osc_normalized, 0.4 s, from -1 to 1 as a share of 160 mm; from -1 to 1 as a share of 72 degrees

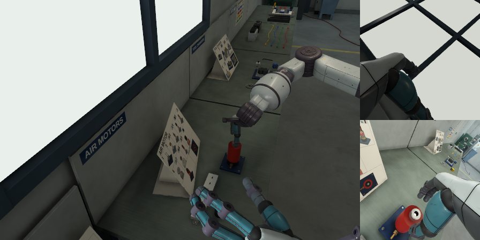R 658 -237 184, 2 0 -100, 28 -96 1, 75, tips 21 10 153, 34 105 155, 10 106 155. L 569 455 602, 79 -59 17, -50 -77 -39, 119, tips 21 14 152, 30 -130 154, 6 -130 154. Base. Camera 524 792 1003, 32 -75 -58, -93 -37 -2

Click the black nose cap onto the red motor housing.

[-0.004, -0.001, 0.014, 0.000, 0.000, 0.000, -0.29, 0.000, -0.023, 0.003, -0.010, 0.033, 0.003, -0.009, -0.050, -0.019, 0.000, 0.000, 0.000, 0.000, 0.000, 0.000, -1.00, 0.000, 0.000, 0.000, 0.000, 0.000, 0.000, 0.000, 0.000, 0.000, 0.000, 0.000, 0.000]
